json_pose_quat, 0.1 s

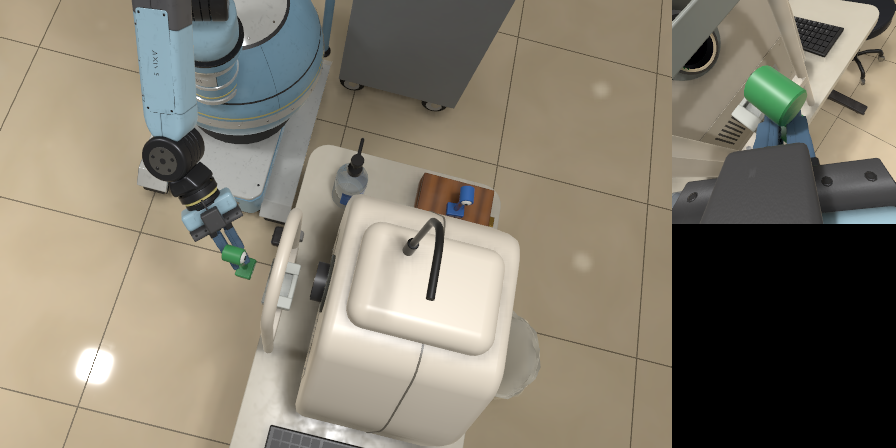R 733 261 264, 54 63 -56, 68 -72 -15, 11. Camera 997 399 1355, -32 2 -95, -23 97 9
{"arm": {"position": [0.733, 0.261, 0.264], "rotation": [0.234, -0.833, -0.291, -0.408], "gripper": 0.011}}

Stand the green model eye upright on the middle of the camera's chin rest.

{"arm": {"position": [0.740, 0.266, 0.278], "rotation": [0.256, -0.808, -0.309, -0.431], "gripper": 0.000}}
